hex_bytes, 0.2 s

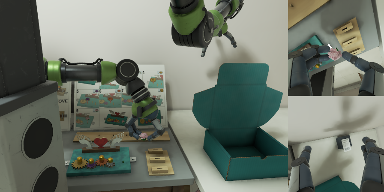R 356 115 1028, 34 81 48, 93 -37 -5, 126, tips 0 -75 146, 12 74 147, -12 74 147. L 11 382 639, 1 100 1, 88 0 -47, 26, tips 0 22 129, 12 -22 130, -12 -21 130. Base. Camera 463, 1 33 94, 100 -3 0

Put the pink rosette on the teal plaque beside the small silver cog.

8008008008008008000008008008008008008008008008006537358B580C7F28F1E8C800800800800800800800800800800800800
